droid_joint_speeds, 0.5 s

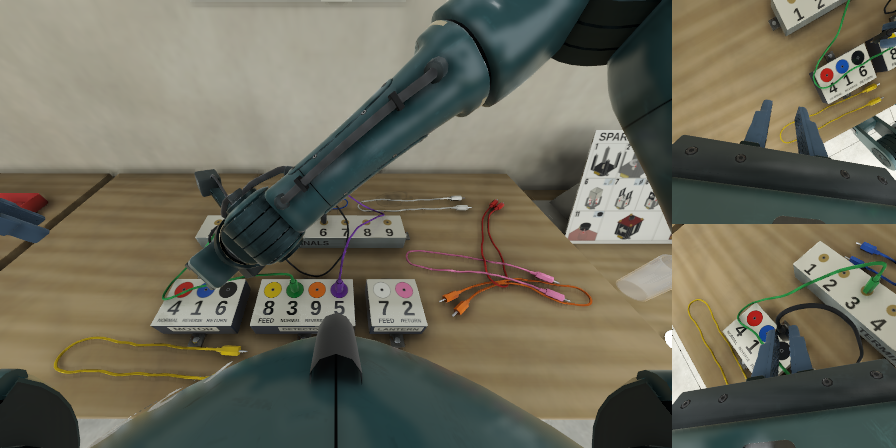R joints 126 -8 -116 114 55 -32 93, 335 194 122, 34 61 -72, 86 -51 -2, 14. L joints 129 100 -97 118 106 -102 -18, 323 419 211, 25 -22 -94, -66 -75 0, 30. Torso joints 353. Base. Head 0 46. Camera 111 0 432, 70 0 -72, 0 -100 0

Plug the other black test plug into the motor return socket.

[-0.11, -0.01, -0.01, 0.01, -0.18, -0.08, 0.08, 1.00, 0.00, 0.00, 0.00, 0.00, 0.00, 0.00, 0.00, 0.73, 0.000, 0.000, 0.000, 0.000, 0.00, 0.00]
